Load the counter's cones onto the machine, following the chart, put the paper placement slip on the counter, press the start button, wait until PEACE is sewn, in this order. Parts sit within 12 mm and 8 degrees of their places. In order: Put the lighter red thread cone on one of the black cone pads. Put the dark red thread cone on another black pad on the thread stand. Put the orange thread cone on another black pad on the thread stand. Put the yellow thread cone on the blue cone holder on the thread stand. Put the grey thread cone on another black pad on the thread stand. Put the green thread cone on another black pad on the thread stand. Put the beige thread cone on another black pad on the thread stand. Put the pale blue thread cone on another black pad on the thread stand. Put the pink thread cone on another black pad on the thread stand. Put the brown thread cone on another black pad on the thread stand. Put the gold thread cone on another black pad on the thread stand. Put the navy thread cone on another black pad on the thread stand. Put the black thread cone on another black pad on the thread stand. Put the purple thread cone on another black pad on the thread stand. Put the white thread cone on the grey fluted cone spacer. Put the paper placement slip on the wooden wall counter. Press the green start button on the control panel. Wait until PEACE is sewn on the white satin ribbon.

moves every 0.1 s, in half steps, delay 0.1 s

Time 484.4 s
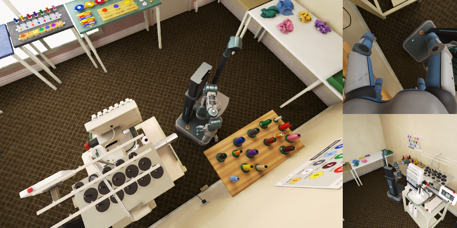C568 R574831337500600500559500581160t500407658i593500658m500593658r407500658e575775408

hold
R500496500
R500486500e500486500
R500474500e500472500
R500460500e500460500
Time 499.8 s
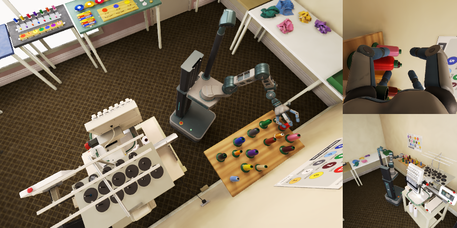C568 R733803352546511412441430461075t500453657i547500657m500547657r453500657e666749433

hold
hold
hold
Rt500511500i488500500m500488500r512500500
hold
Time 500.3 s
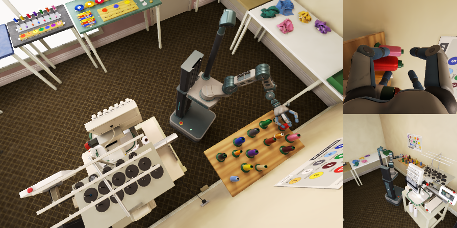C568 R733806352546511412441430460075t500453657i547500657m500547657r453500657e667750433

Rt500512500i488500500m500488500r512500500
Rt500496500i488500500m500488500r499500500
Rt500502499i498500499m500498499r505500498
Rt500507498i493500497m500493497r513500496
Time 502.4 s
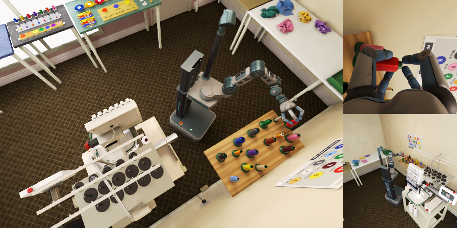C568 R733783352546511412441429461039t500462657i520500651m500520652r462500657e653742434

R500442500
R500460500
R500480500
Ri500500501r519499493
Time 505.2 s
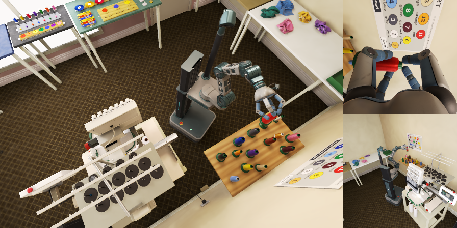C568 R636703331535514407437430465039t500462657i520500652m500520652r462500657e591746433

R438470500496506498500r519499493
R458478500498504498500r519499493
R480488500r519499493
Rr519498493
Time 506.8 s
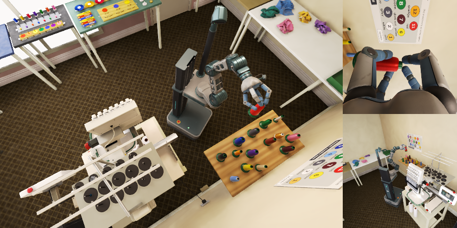C568 R618696343539511408438430465039t500462657i520500652m500520652r463500657e575746439

Rr519498493 B452498539
Rr519498493 B448498543
Rr519498493 B444498544
Rr519498493 B440497547
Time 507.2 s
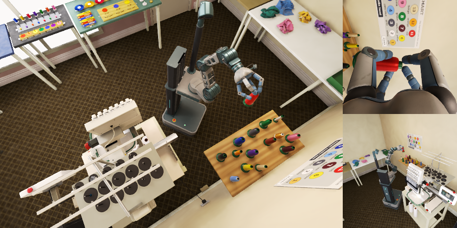C568 R613695360549511414442430458039t500462657i520500652m500520652r463500657e559746451

R500500500r519498493 B437497551
Rr519498493 B435497552
Rr519498493 B433497553
Rr519498493 B430496556
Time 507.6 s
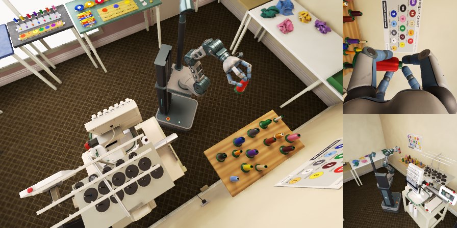C568 R602695382562511422449430450039t500462657i520500652m500520652r463500657e535746463

Ri499499499r519498493 B429496557
Ri499499499r519498493 B428496556
Ri500499500r519498494 B427496556
Ri500499500r519498493 B427496557
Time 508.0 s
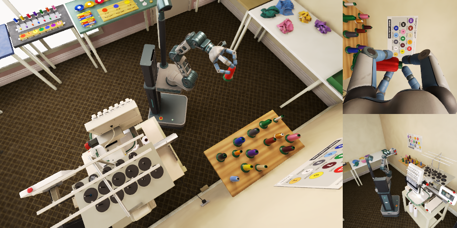C568 R586695404574511434459430442039t500462657i520500651m500520652r463500657e506746472

Ri500499500r519498493 B428496557
Ri499499500m500500501r519498494 B429496557
Ri499499500r519498494 B431496555
Ri499499499r519498493 B432496553
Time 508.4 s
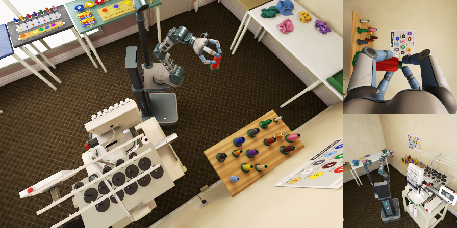C568 R566695423585511448470430435039t500462657i520500652m500520652r463500657e475746476

Ri499499499m500499499r519498493 B434496551
Ri499499499r519498493 B437496549
Ri500499500r519498493 B441497546
Ri500499500r519498493 B444497543
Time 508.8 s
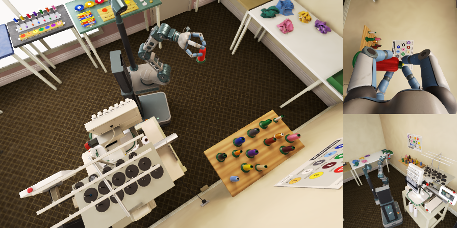C568 R547695436592511461480430432039t500462657i520500651m500520652r463500657e446746475

Ri500499500r519497493 B448497541
Ri500499500r519497493 B452497538
Ri500499500r519497493 B457498532
Ri500499500r519497493 B461498528
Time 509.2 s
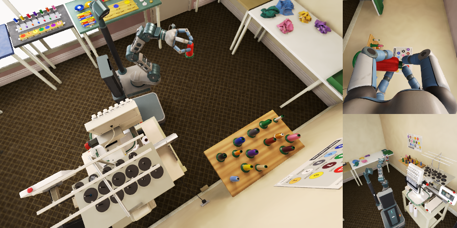C568 R526695447596511476490430429039t500462657i520500651m500520652r463500657e424746470

Ri499499500r519497493 B466498524
Rr519497493 B472499520
R502500499r519497493 B478499513
Rr519497493 B483499510
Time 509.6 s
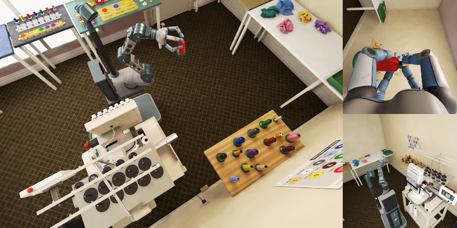C568 R513695451598511484497430429039t500462657i520500652m500520652r463500657e409746466

Rr519497493 B489499507
Rr519497493 B494499503
Rr519497493 B497499501
Rr519497493 B494499501
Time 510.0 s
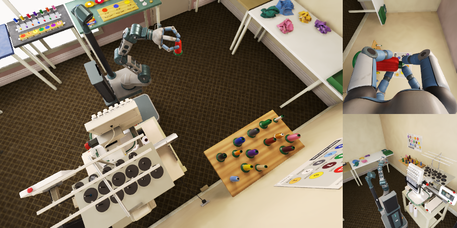C568 R509695451598511487498430429039t500462657i520500652m500520652r463500657e404746463

Rr519497493 B488499501
Rr519497493 B481499499
Rr519497493 B475499495
R499500498r519497493 B470500491
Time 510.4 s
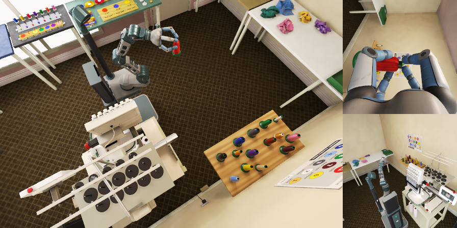C568 R505695450599511488499430429039t500462657i520500652m500520652r463500657e400746461

Rr519497493 B464500489
Rr519497493 B458500489
Rr519497493 B453501489
Rr519497493 B449501487
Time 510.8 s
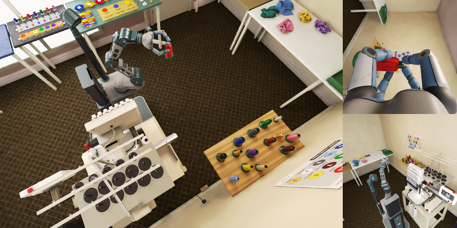C568 R491696442599511487499430429039t500462657i520500652m500520652r463500657e386746453

Rr519497493 B445502489
Rr519497493 B441502490
Rr519497493 B437502491
Rr519497493 B434502493
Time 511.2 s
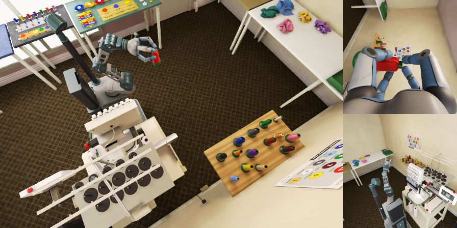C568 R470696428598511485497430429039t500462657i520500652m500520652r463500657e365746442

Rr519497493 B432502494
Ri499499499r519497493 B430502495
Ri499499499r519497493 B429502496
Ri499499499m500500501r519497493 B428502496
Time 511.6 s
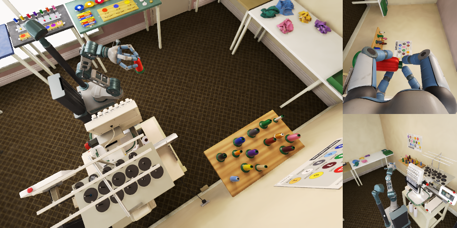C568 R446695414598511483496430429039t500462657i520500652m500520652r463500657e338746428

Ri499499500r519496494 B428501497
Ri499499500r519496494 B428501498
Ri499499500m500499500r518496494 B429501498
Ri499499499m500499499r519496493 B430501497
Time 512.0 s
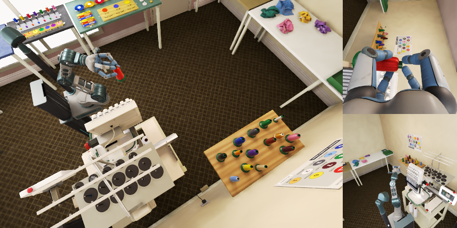C568 R414695397598511482495430429039t500462657i520500652m500521653r463500657e310746414

Ri499499499r519496493 B432501497
Ri499499499r519496493 B435501497
Ri499499500r519496494 B438501498
Ri499499500r519496493 B441501498
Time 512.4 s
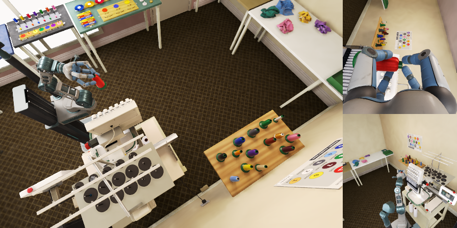C568 R386695382597511480494430429039t500462657i520500651m500520652r463500657e282746401

Ri499499500r519496493 B445501498
Ri499499499r519496493 B450501498
Ri499499499r519496493 B455501499
Ri499499499r519496493 B459500499
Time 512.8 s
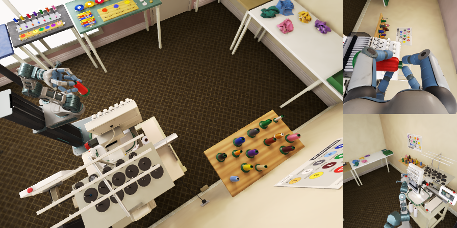C568 R363695370597511479493430429039t500462657i520500651m500520652r463500657e260746390

Ri499499500r519496493 B464500500
Ri499499500r519496493 B470500499
Ri499499500r519496493 B476500499
Ri499499499r519496493 B482500500
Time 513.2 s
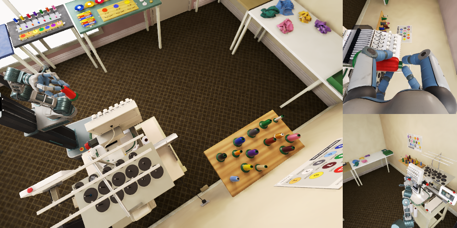C568 R348695363597511479492430429039t500462657i520500651m500520652r463500657e245746384

Ri499499499r519496493 B488500500
Ri499499499r519496493
Ri499499500r519496493
Ri499499500r519496493
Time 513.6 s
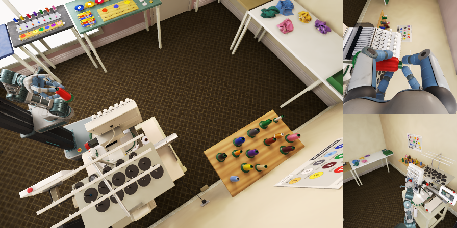C568 R343695361597511479493430429039t500462657i520500651m500520652r463500657e240746382

Ri499499500r519496493
Ri498499499r519496493
Ri498499499r519496493
Ri498499499r519496493
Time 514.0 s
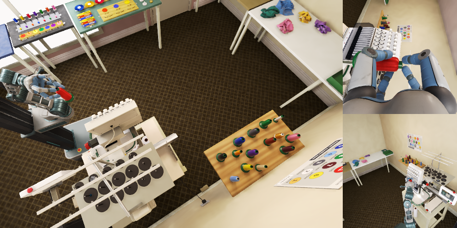C568 R343695361597511479493430429039t500462657i520500651m500520652r463500657e240746382

Ri499499499r519496493
Ri499499499r519496493
Ri499499499r519496493
Ri499499500r519496493
Ri499499500r519496493 B500500499
Ri499499500r519496493 B501500495
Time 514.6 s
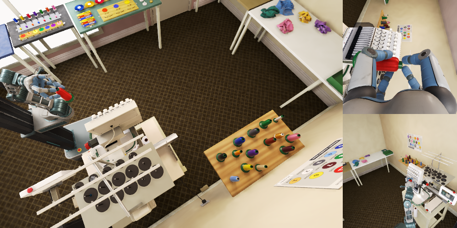C568 R343695361597511479492430429039t500462657i520500651m500520652r463500657e240746382

Ri498499499r519496493 B503500489
Ri498499499r519496493 B504500480
Ri498499499r519496493 B506500473
R499500498i499498499r519496493 B507500466
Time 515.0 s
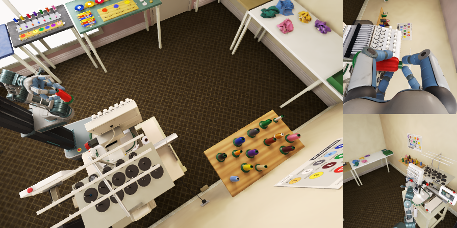C568 R344695358596511476490430429039t500462657i520500651m500520652r463500657e241746381

Ri499498499r519496493 B509500459
Ri499498499m499500500r519496493 B510500453
R500500497i499498500r519496493 B511499447
Ri499498500r519496493 B513499442
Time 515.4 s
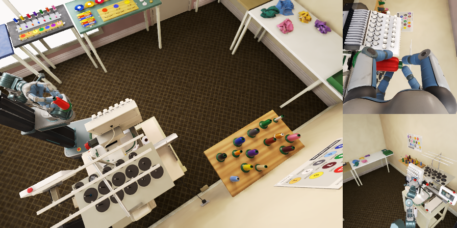C568 R344696345593511464482430431039t500462657i520500651m500520652r463500657e244747380

Ri499498500r519496493 B514499437
Ri498498499r519496493 B515499433
Ri498498499r519496493 B516499427
Ri498498499r519496493 B517499424
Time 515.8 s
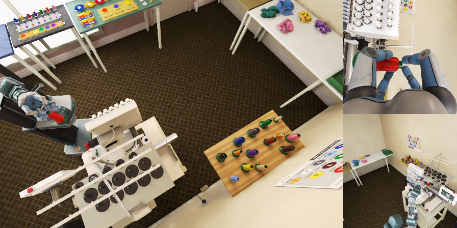C568 R341696324585511448469430436039t500462657i520500651m500521652r463500657e250747377

Ri499498499r519496493 B517499421
Ri499498499r519496493 B517498418
R498498499i499498500r519496493 B518498416
Ri499498500r519496493 B519498416
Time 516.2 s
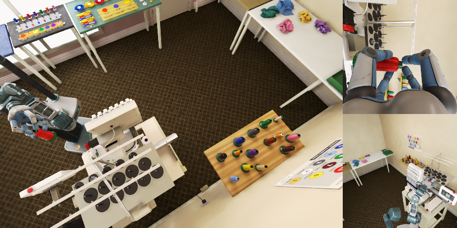C568 R331696299570511429455430445039t500462657i520500651m500521652r463500657e255747372

Ri499498500r519496493 B519498417
Ri498498499r519495493 B518498417
Ri498498499r519495493 B518498418
Ri498498499r519495493 B518498420
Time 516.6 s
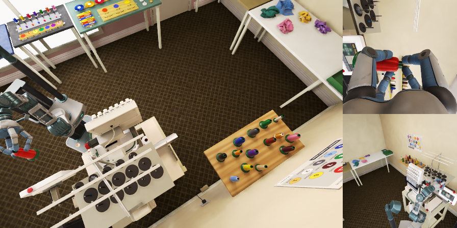C568 R315695275550511414443430458039t500462657i520500651m500521652r463500657e260746366

Ri499498499r519495493 B517498422
Ri499498499r519495493 B516498425
Ri499498499r519495493 B516498429
Ri499498500r519495493 B515498433
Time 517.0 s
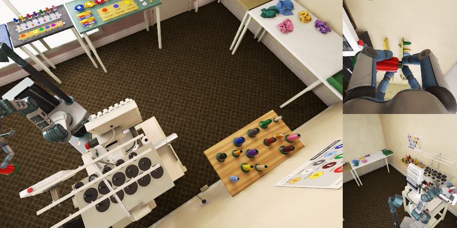C568 R294695258527511404434430473039t500462657i520500651m500521652r463500657e263746359

Ri499498500r519495493 B514498438
Ri499498500r519495493 B513499442
Ri498498499r519495493 B512499448
R502500499i498498499m499501500r519495493 B510499453
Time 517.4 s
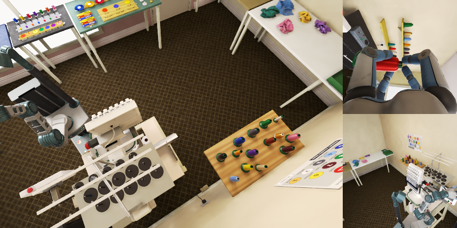C568 R274695248508511401430430487039t500462657i520500651m500521652r463500657e264746352

Ri498498499r519495493 B509499458
Ri499498499m500499499r519496493 B508499464
R501500502i499498499r519496493 B506499471
Ri499498500r519496493 B504499479
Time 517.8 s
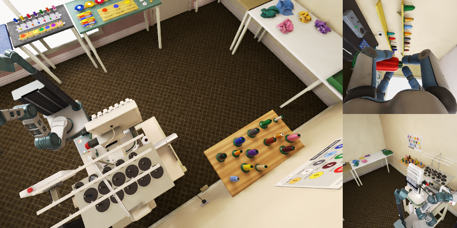C568 R261695243495511401429430496040t500462657i520500651m500521652r463500657e264746348

Ri499498500m500499500r519496493 B503499486
R503498501i499498500r519496493 B502499492
R502500499i498498499r519495493
Ri498498499r519495493
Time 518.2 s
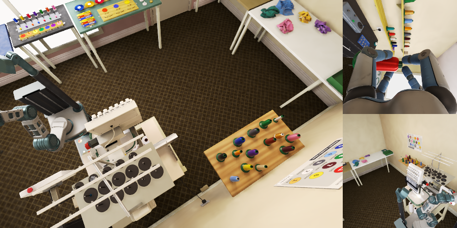C568 R256695242490511401429430499039t500462657i520500651m500520652r463500657e264746347

Ri498498499r519495493
Ri499498499r519495493
Ri499498500r519495493
Ri499498500r519495493
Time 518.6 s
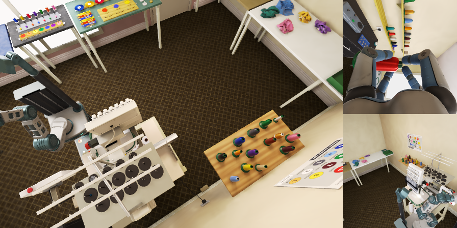C568 R256696242490511401429430499039t500462657i520500651m500520652r463500657e264747347

Ri499498500r519495493
Ri498498499r519495493
Ri498498499r519495493
Ri498498499r519495493
R503500498i499498499r519495493 B500500500
R515500494500498500500i499498500r519495493
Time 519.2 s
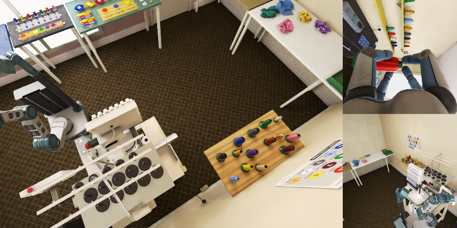C568 R256696242490511401429430499039t500462657i520500651m500520652r463500657e264747347

R532500488500494500500i499498500r519495493
R557500479500490500500i499498500r519495493
R577500470500486500500t500510497i499498499r519495493
R597502461501482502500i498498499r519495493
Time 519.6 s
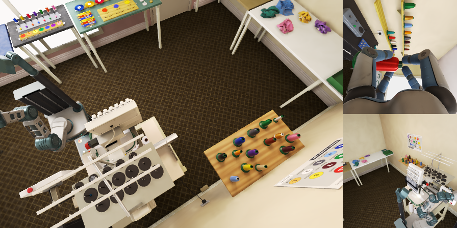C568 R264696238495511401429430496039t500462657i520500651m500520652r463500657e266746346

R610502455503478501500i499498499r519495493
R619504455502474499500i499498499r519495493
R622504456500472500500i499498499r519495493
R621506458498472501500i499498499r519495493
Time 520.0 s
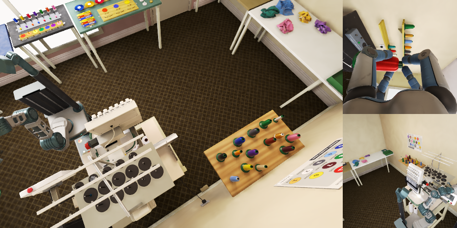C568 R289696229511513401431430483039t500462657i520500651m500520652r463500657e271742340

R622506460500472500500i499498500r519495493
R626508463500472500500i499498500r519495493
R626510467500472500500i499498500r519495493
R627510471498472501500i499498499r519495493
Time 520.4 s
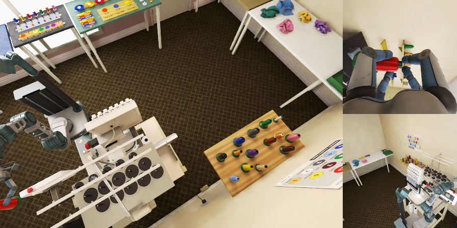C568 R315698221530513406436430469039t500462657i520500651m500520652r463500657e274739331

R626512474497472499500i499498499m500499499r519495493
R625512477497470499500i499498499r519495493
R624514480499468498500i499498500r519495493
R620514484499468498500i499498500r519495493
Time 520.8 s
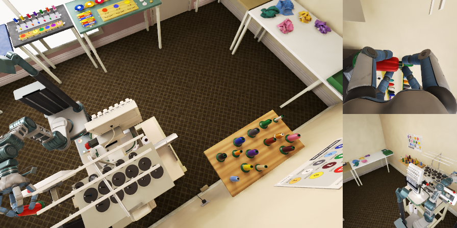C568 R339700216547513412442430459039t500462657i520500651m500520651r463500657e278737320

R619516490497468499500i499498500r519495493
R614514495496468498500i499498500r519495493
R614516497496466498500i499498500r519495493
R617516502496462498500i499498499r519495493
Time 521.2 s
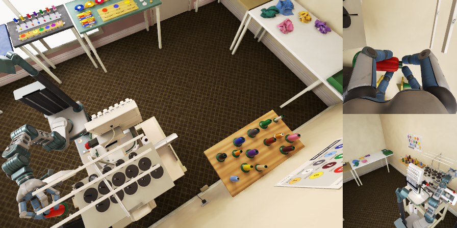C568 R369704214567511427453430446039t500462657i520500651m500520651r463500657e285737308

R617518507495462496500i499498499r519495493
R605520511494466494500i499498499r519495493
R588518512494470494500i499498500r519495493
R563514510495476496500i499498500r519495493
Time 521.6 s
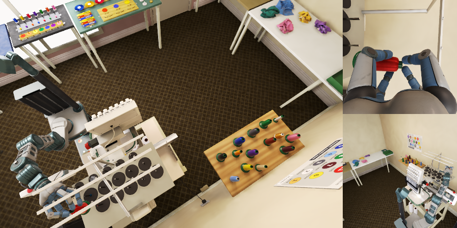C568 R393708217584507446466429438039t500462657i520500651m500520651r463500657e294741295

R540512505498484497500i499498500r519495493
R518506503499492498500i499498499r519495493
Ri499498499r519495493
R500498500i499498499r519495493
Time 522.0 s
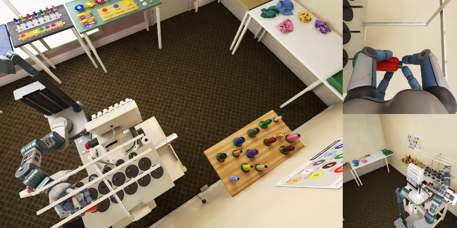C568 R401710218589505454471429436039t500462657i520500651m500520651r463500657e299745288

R499500498i499498500r519495493
Ri499498500r519495493
R502500499i499498500r519495493
R508502498i499498499r519495493
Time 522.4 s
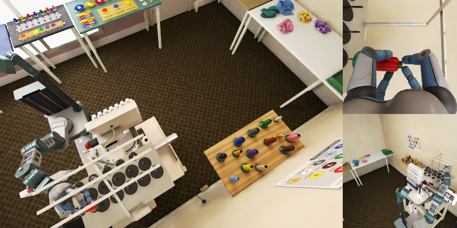C568 R401710218589505454471429436039t500462657i520500651m500520651r463500657e299745288

R510508497i499497499r519495493
R503512498i499497499r519495493
R497518499i499497500r519495493
R500522500501500502500i499497500r519495493
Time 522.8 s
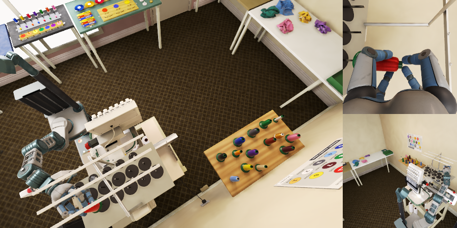C568 R402712217589505454471429436039t500462657i520500651m500520651r463500657e300746288

R503528498502500503500i499497500r519494493
R506534499503500505500i499497500r519494493
R505538497503500505500i499497499r519494493
R505538497503500505500i499497499r519494493
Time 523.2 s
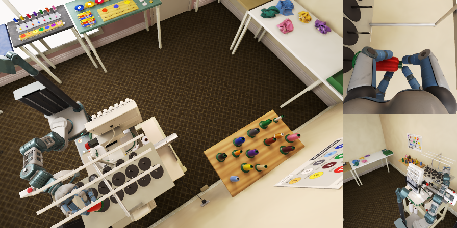C568 R403719217589508454473429435039t500462657i520500651m500520651r463500657e298744290

R505538497504500507500i499497499r519494493
R503538498504500507500i499497500r519494493
R503534498503500505500i499497500r519494493
R502526499i499497500r519494493
